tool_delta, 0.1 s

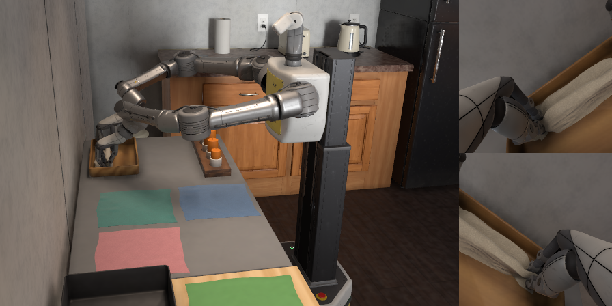R -506 829 2081, -11 99 -3, -97 -11 -21, 0, tips 17 40 135, 26 55 136, 9 55 135, -11 52 132. L -462 827 1881, -11 99 -2, 97 11 21, 0, tips 17 -42 134, 26 -53 136, 5 -50 134, -11 -51 131. Base. Camera 853, 1 38 93, 100 -3 0

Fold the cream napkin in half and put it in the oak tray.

R500497504501500500500t499500497i499510500m498515500r500522502 L499503506499500500500t498502497i500489500m501481502r499481503 B500500500
